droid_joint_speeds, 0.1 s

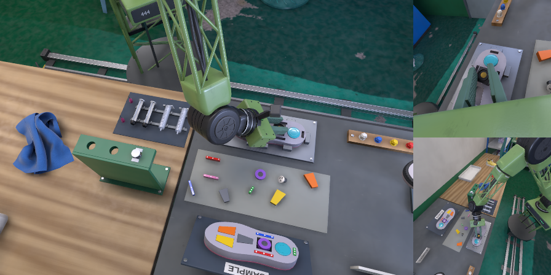R joints 7 45 107 73 57 33, 861 91 51, 13 79 -60, 99 -16 0, 23. Torso joints 570. Base. Camera 1100 -223 723, -41 15 -90, 45 89 -5

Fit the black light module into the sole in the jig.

[0.00, 0.03, -0.04, -0.08, 0.04, 0.00, 0.86, 0.000, 0.000, 0.000, 0.00]
